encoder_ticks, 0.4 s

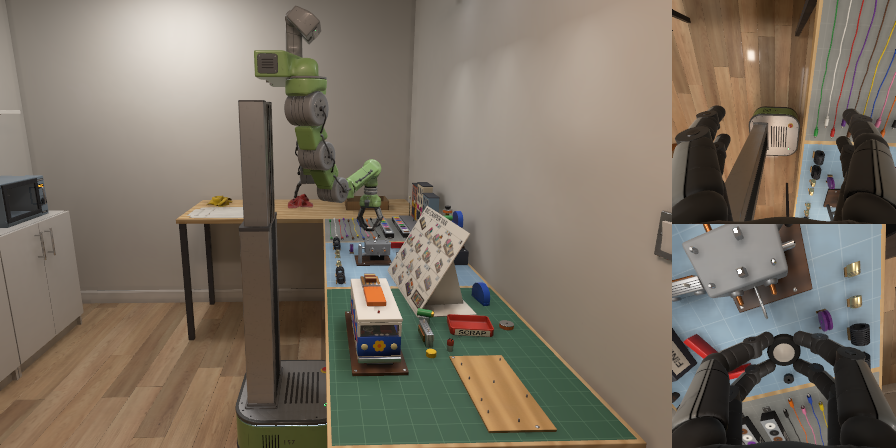R joints -56 20 7 78 131 132 23, 343 192 923, 0 0 -100, -96 27 0, 21, tips 18 -19 146, 18 18 145, -18 18 145, -18 -18 146. L joints 92 -22 57 82 70 -159 158, 68 549 1005, 0 -1 -100, 100 1 0, 126, tips 18 74 147, 18 -74 147, -18 -74 147, -18 74 147. Torso joints 841. Base. Camera 137 -1730 1407, 3 97 -24, 100 -3 0
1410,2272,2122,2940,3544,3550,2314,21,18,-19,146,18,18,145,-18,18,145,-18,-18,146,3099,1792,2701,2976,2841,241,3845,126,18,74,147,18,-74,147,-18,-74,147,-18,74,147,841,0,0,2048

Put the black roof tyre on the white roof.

1414,2260,2146,2956,3507,3602,2293,6,19,-15,144,18,13,144,-18,13,144,-18,-12,144,3097,1793,2700,2976,2840,242,3846,126,18,74,147,18,-74,147,-18,-74,147,-18,74,147,841,-1,0,2048
